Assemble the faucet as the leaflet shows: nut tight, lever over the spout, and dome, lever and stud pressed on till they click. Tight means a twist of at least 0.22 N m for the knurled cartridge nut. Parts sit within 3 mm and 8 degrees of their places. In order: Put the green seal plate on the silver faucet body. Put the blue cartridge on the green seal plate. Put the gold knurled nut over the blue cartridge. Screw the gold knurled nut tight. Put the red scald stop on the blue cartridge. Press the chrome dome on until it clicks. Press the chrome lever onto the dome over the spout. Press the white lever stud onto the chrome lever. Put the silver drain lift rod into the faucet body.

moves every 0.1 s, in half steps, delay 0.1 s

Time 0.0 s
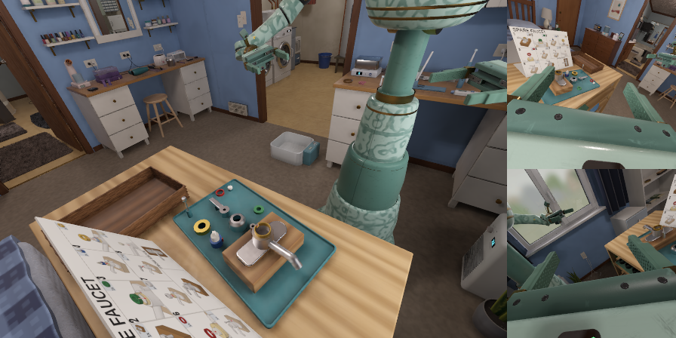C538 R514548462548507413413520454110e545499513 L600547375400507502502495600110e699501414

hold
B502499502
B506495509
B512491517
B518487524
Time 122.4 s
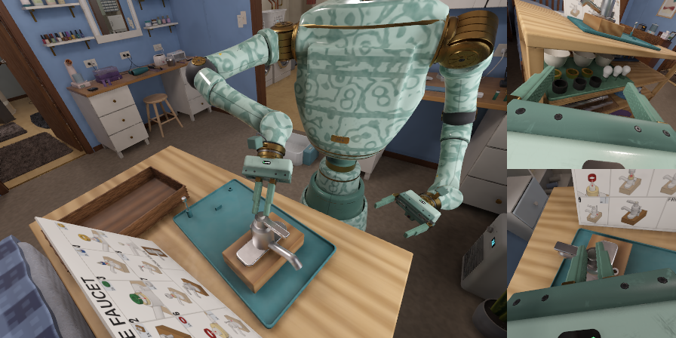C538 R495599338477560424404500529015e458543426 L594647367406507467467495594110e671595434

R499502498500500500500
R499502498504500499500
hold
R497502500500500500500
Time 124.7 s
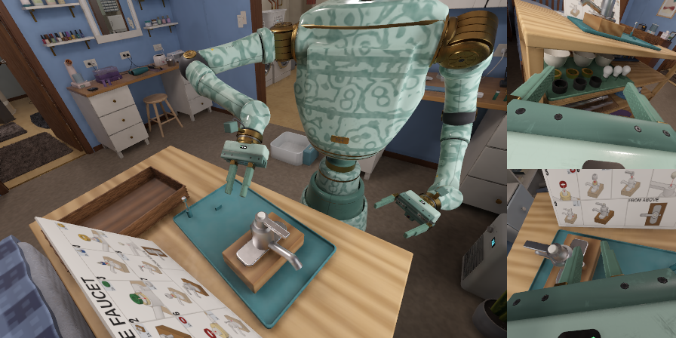C538 R478596354470559425407499536029e450540444 L594647367406507467467495594110e671595434

R414524553496510501500
R413522554497510502500e490498576
R414522553497510502500e493494570
R414522553495512504500
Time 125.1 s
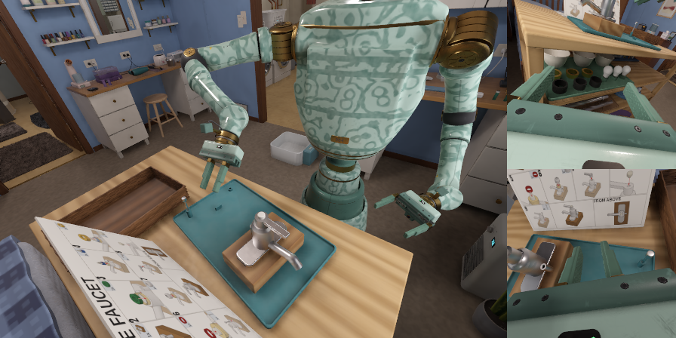C538 R459602366464557426410500543029e446541462 L594647367406507467467495594110e671595434

R417524553495510504500
R421520548496510501500
R440522533
R464526515498504501500
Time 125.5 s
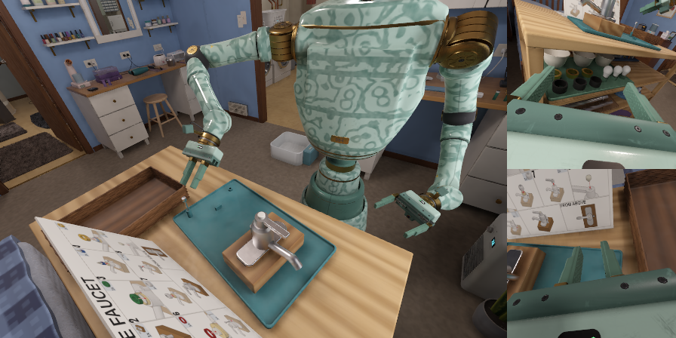C538 R441606376458554427413500550029e446541476 L594647367406507467467495594110e671595434

R484520502
R497506500
hold
hold
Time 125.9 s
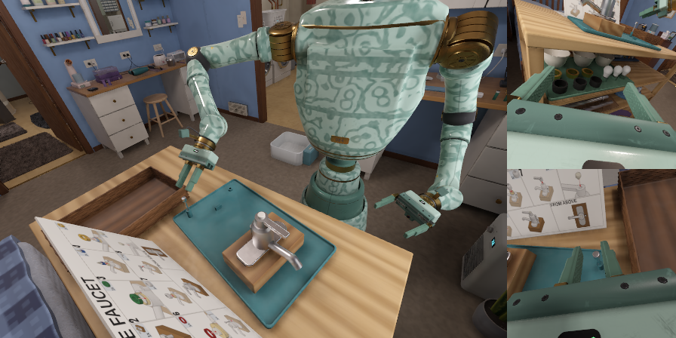C538 R438610377457553427414500551029e446543477 L594647367406507467467495594110e671595434

R496516495
R491534492
R490538490
R493532490
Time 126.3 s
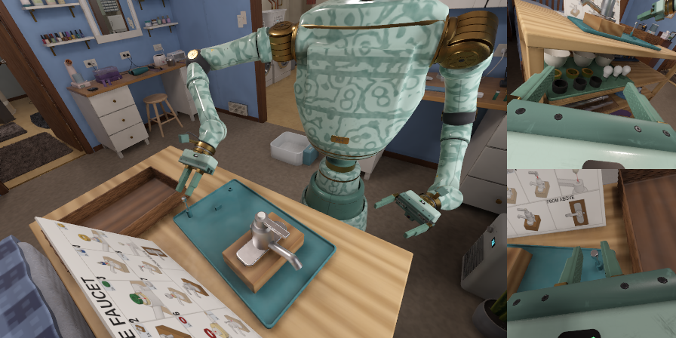C538 R436615376457553427414500551029e446544475 L594647367406507467467495594110e671595434

R498518497
R500506500
hold
hold
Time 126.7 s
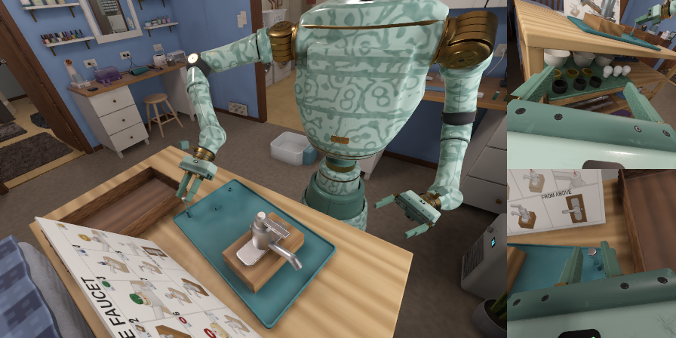C538 R436618375457553427414500551029e447547472 L594647367406507467467495594110e671595434

R500498500500500500480
hold
hold
hold
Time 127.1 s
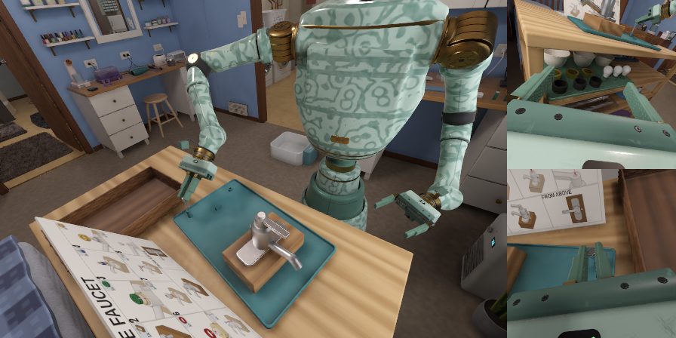C538 R436618375457553427414500551012e447547472 L594647367406507467467495594110e671595434

hold
R500500500500500500496
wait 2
R501490502
R501480502
R500472500
R499470498
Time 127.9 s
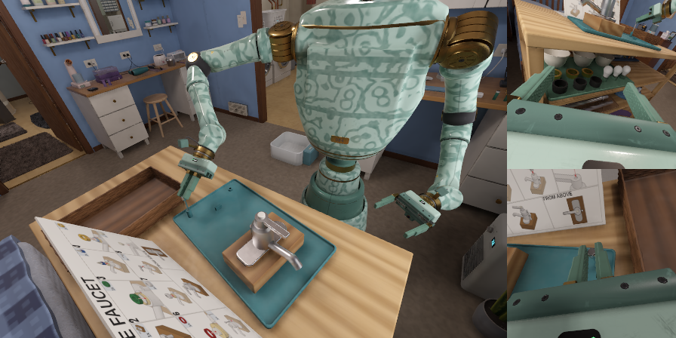C538 R436616375457553427414500551012e447546473 L594647367406507467467495594110e671595434

R500468500
R502466499498498501500
R511464494500494500500
R525462486500490500500e497478500
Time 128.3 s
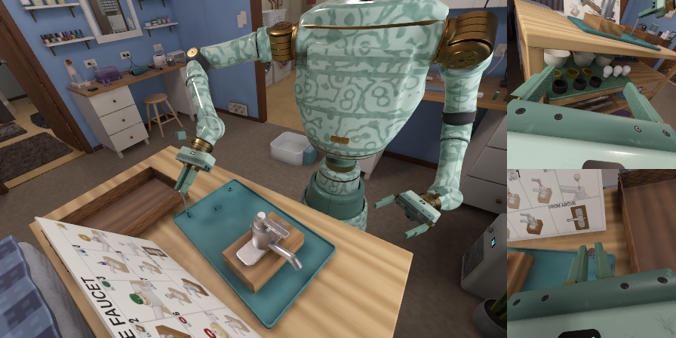C538 R436609375457553427414500550012e446543476 L594647367406507467467495594110e671595434

R551470471502480499500
R576478457504470499500
R586480452503466500500
R590480449502464499500
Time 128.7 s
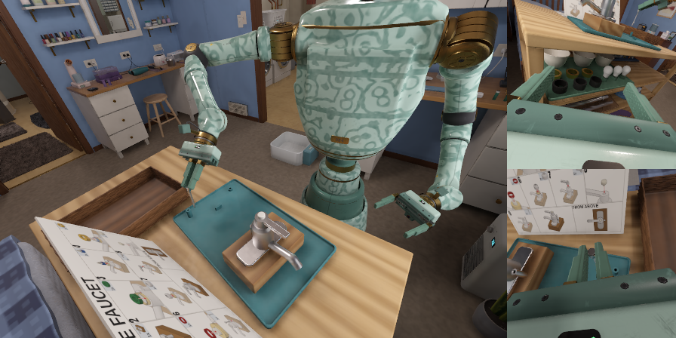C538 R446603369469555422407499537012e446539473 L594647367406507467467495594110e671595434

R591478451500462500500
R592478452500462500500
R592478452499464498500
R589478452497464500500
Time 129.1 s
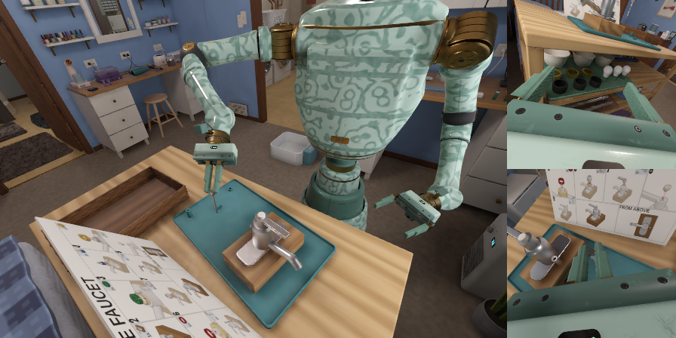C538 R467598358491555417400499510012e446537463 L594647367406507467467495594110e671595434

R588480453496464501500
R580482459496468501500
R557498472497478500500
R531512484497486500500
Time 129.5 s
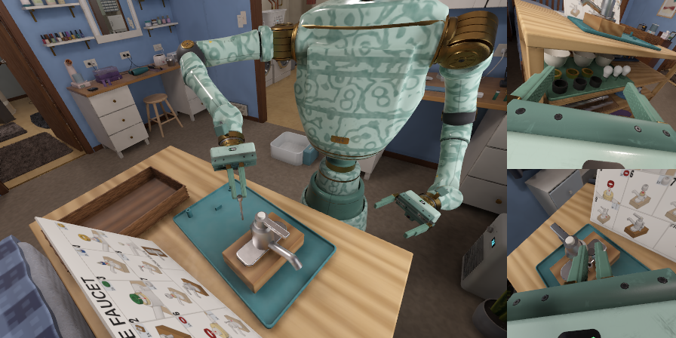C538 R486594347513553416401499484012e447534451 L594647367406507467467495594110e671595434

R512512493
hold
hold
hold
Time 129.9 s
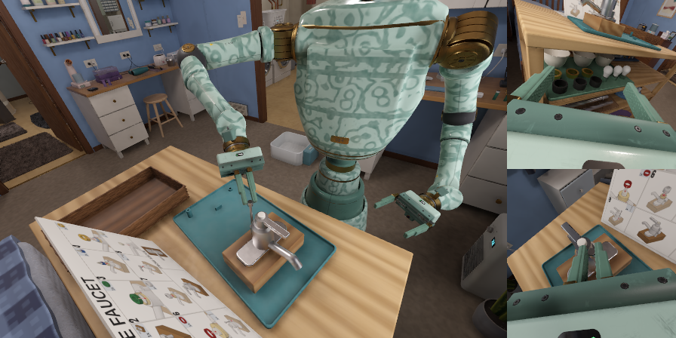C538 R490596345519552417403499477012e448536448 L594647367406507467467495594110e671595434

hold
R498504501
R498508501
R500510500
R500508500
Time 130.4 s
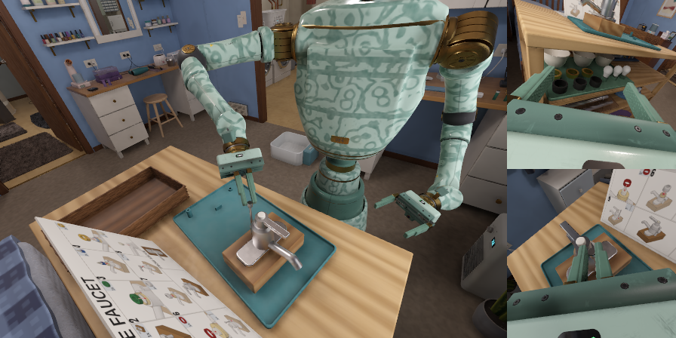C538 R489598345518552417403499478012e448537448 L594647367406507467467495594110e671595434

R500508500
R500500500
hold
hold
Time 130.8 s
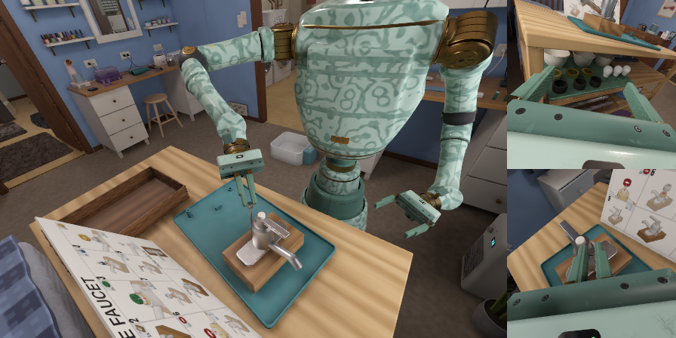C538 R489598345518552417403499478012e448538448 L594647367406507467467495594110e671595434

hold
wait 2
R500498503
hold
R501496502
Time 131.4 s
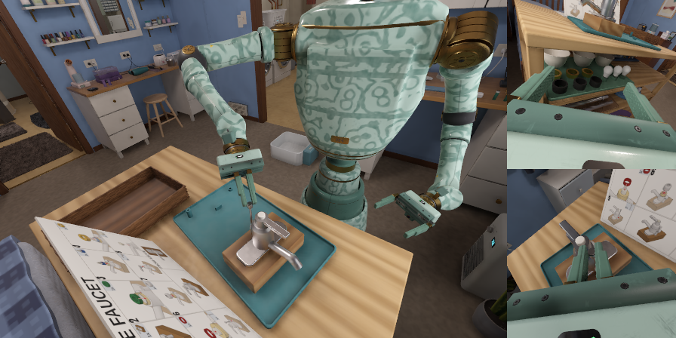C538 R489598345518552417403499478012e448537448 L594647367406507467467495594110e671595434

R501496502500500497500
R501498502
R501502502
R501506502
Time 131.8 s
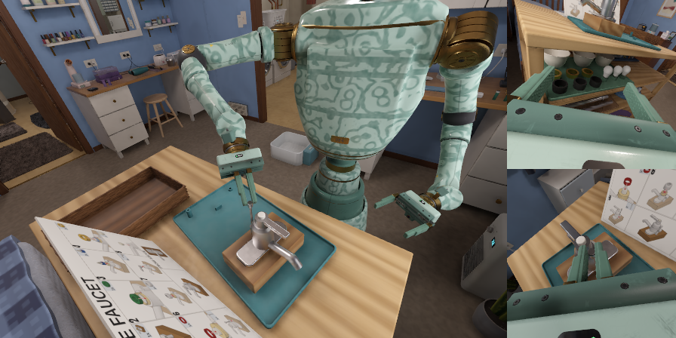C538 R490598346519552417403500478012e448537448 L594647367406507467467495594110e671595434

R500508500
R500510500
R500512500
R500510500
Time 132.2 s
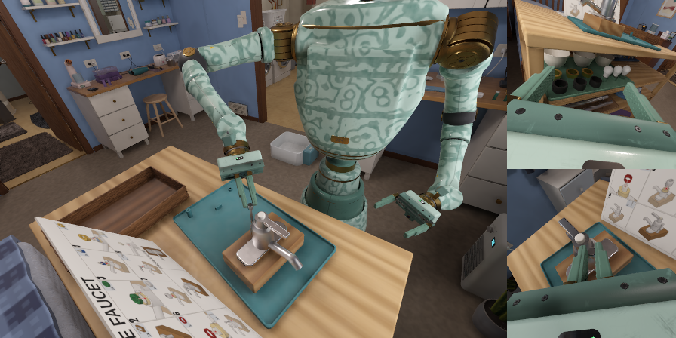C538 R490600346519552417403500478012e448539448 L594647367406507467467495594110e671595434

R500510500
R501510502
R501510502
R498510501
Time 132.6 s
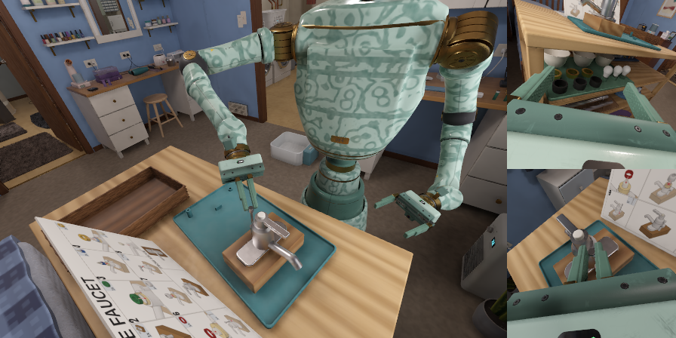C538 R490602346519552417403500478012e448541448 L594647367406507467467495594110e671595434

R500510500
R500510500
R500510500
R501510502
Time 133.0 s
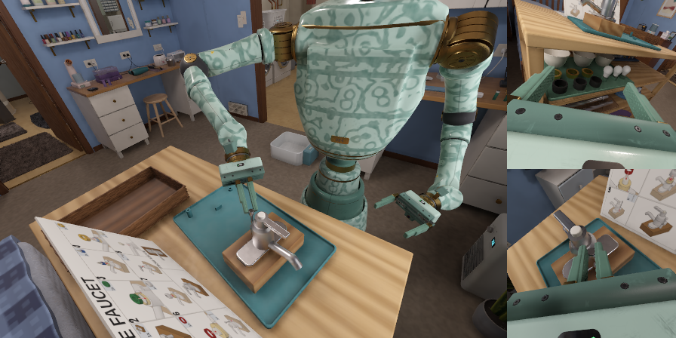C538 R490605346519552417403500477012e449543448 L594647367406507467467495594110e671595434

R501510502
R500510500
R500508500
R500506500
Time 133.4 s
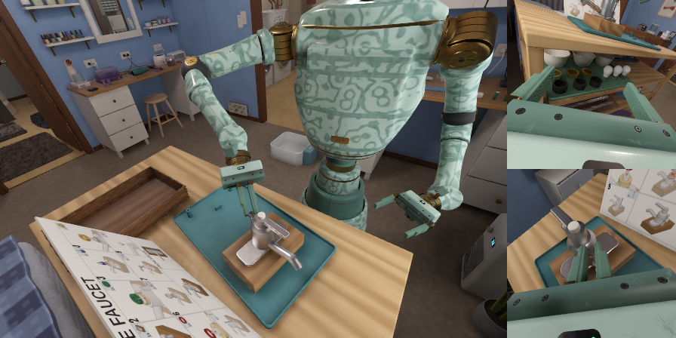C538 R490607345519552417403500478012e449545448 L594647367406507467467495594110e671595434

R500500500
hold
hold
hold
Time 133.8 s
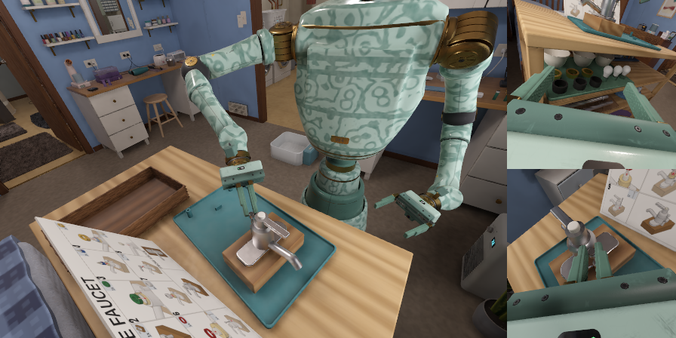C538 R490607345519552417403500478012e449545448 L594647367406507467467495594110e671595434

hold
hold
R501500502500500500513
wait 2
R500498500
hold
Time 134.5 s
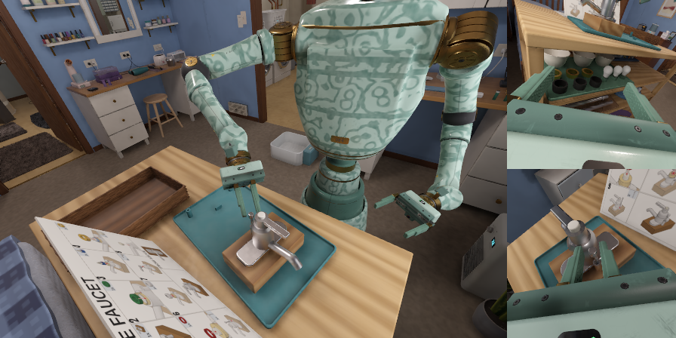C538 R490607346519552417403500478025e449545448 L594647367406507467467495594110e671595434

R497486510
R496470521500502500507
R496460528503510500500
R501452532506520501514
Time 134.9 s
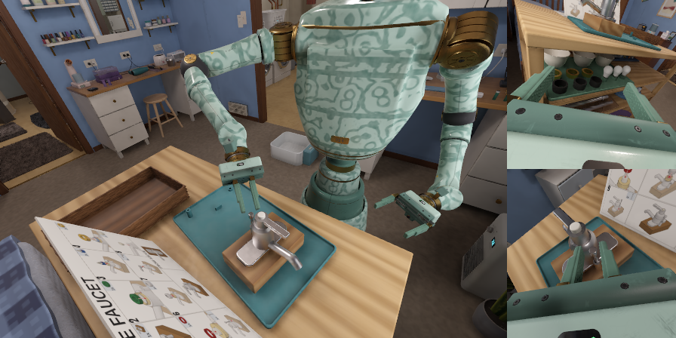C538 R489604348518552417402500478027e448543450 L594647367406507467467495594110e671595434

R503456530507528500500
R505462526507532500508
R505464524506534501500
R507466525503534500508
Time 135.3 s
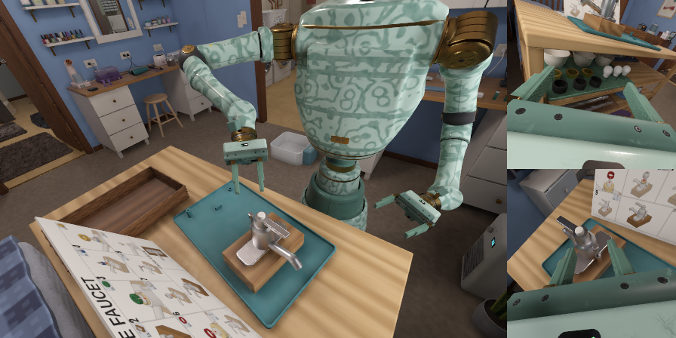C538 R490595354502556417400500497049e447538453 L594647367406507467467495594110e671595434

R505466526503532500500
R504466525501530502500
R506474521501524502500
R506484518500516500500
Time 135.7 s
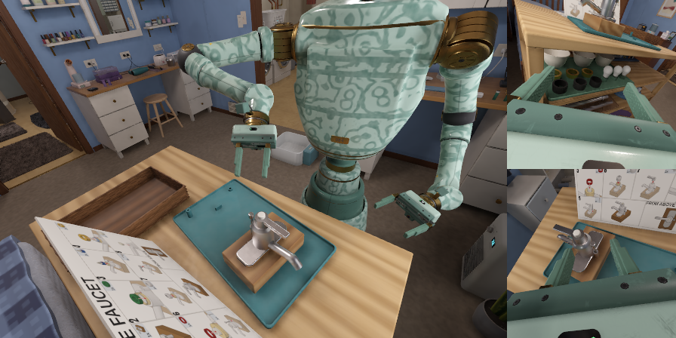C538 R491587360482557420402500521057e448537450 L594647367406507467467495594110e671595434

R504492512500508500500
R501498504500504500503
hold
R500500500
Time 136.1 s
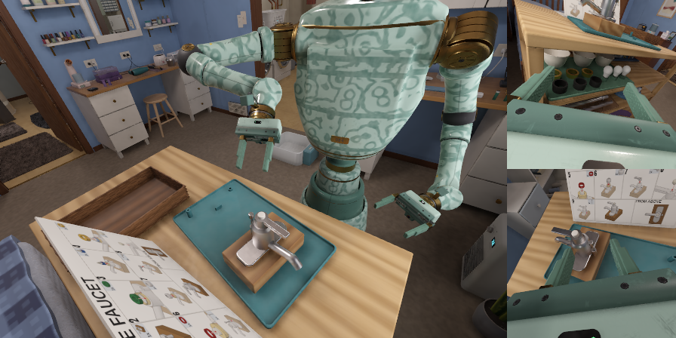C538 R491585363476557422404500529060e448537448 L594647367406507467467495594110e671595434

hold
hold
hold
hold
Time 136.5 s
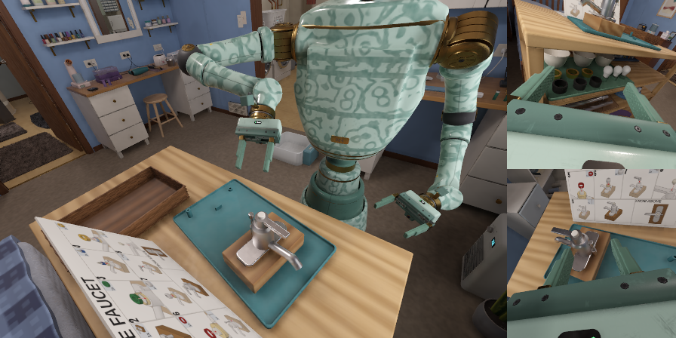C538 R491585363476557422404500529060e448537448 L594647367406507467467495594110e671595434

hold
hold
hold
hold
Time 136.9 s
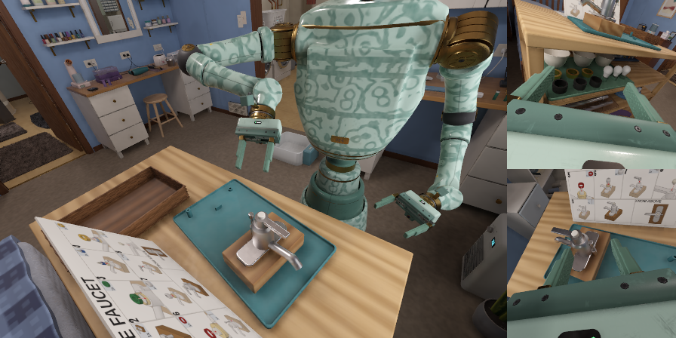C538 R491585363476557422404500529060e448537448 L594647367406507467467495594110e671595434

done
